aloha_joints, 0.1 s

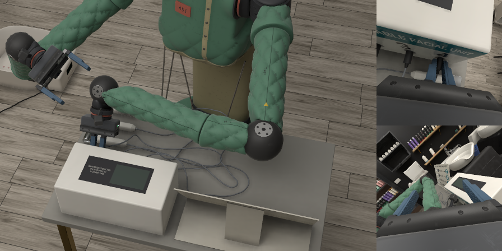R joints 45 33 -16 117 -80 64 4, 717 -112 329, 20 97 -12, 88 -23 -42, 110. L joints 84 23 -88 114 -132 98 99, 744 -54 63, 58 12 -80, 21 -98 0, 14. Torso joints 527. Camera 1683 736 1595, -58 -29 -76, -44 90 -1
[1.473, 0.406, -1.544, 1.988, -2.297, 1.717, 1.736, 0.13, 0.794, 0.573, -0.284, 2.048, -1.395, 1.121, 0.064, 1.00, 0.527]

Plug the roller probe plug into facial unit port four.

[1.472, 0.404, -1.543, 1.987, -2.295, 1.725, 1.743, 0.24, 0.794, 0.573, -0.283, 2.049, -1.395, 1.121, 0.064, 1.00, 0.527]
